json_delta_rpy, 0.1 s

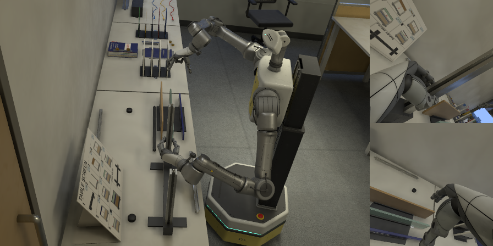R 556 -83 284, 0 0 -100, 100 0 0, 104, tips 9 -10 133, 26 112 135, 7 113 135, -11 44 71. L 509 383 151, 24 -97 7, -97 -24 3, 22, tips 15 -31 134, 26 -69 136, 7 -69 135, -11 -47 60. Base. Camera 294 1725 1317, 9 -79 -61, -98 -18 9

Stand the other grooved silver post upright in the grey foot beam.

{"left": {"position": {"x": 0.2, "y": -0.2, "z": -0.6}, "grip": 0.07, "thumb": {"thumb_x": -1.0, "thumb_y": 7.5, "thumb_z": 3.5}, "index": {"index_x": 0.6, "index_y": -4.5, "index_z": 1.4}, "middle": {"middle_x": 0.1, "middle_y": -3.4, "middle_z": 2.4}}}
